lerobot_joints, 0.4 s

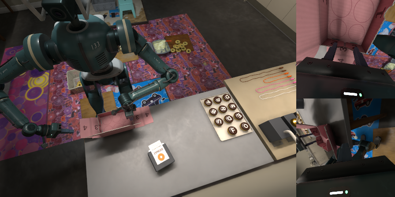R joints 31 74 -65 104 119 -47 -3, 343 -249 62, 2 71 -70, 6 -70 -71, 0. L joints 43 41 -71 122 54 -96 -16, 326 136 71, 0 1 -100, -100 -3 0, 52. Torso joints 421. Base. Camera 703 184 946, -47 9 -88, 23 97 -2
{"right_j1.pos": 30.9, "right_j2.pos": 74.3, "right_j3.pos": -65.3, "right_j4.pos": 104.3, "right_j5.pos": 119.5, "right_j6.pos": -47.3, "right_j7.pos": -2.9, "right_grip.pos": 0, "left_j1.pos": 43.3, "left_j2.pos": 40.7, "left_j3.pos": -71.0, "left_j4.pos": 121.5, "left_j5.pos": 53.6, "left_j6.pos": -95.8, "left_j7.pos": -15.5, "left_grip.pos": 47, "t1.pos": 421.1, "forward.pos": 0.0, "left.pos": 0.0, "turn_left.pos": 0.0}

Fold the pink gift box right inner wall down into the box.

{"right_j1.pos": 34.8, "right_j2.pos": 69.6, "right_j3.pos": -70.2, "right_j4.pos": 105.6, "right_j5.pos": 113.8, "right_j6.pos": -44.3, "right_j7.pos": 3.3, "right_grip.pos": 0, "left_j1.pos": 42.7, "left_j2.pos": 40.7, "left_j3.pos": -71.4, "left_j4.pos": 119.5, "left_j5.pos": 53.8, "left_j6.pos": -94.5, "left_j7.pos": -16.9, "left_grip.pos": 52, "t1.pos": 419.8, "forward.pos": 0.0, "left.pos": 0.0, "turn_left.pos": 0.0}
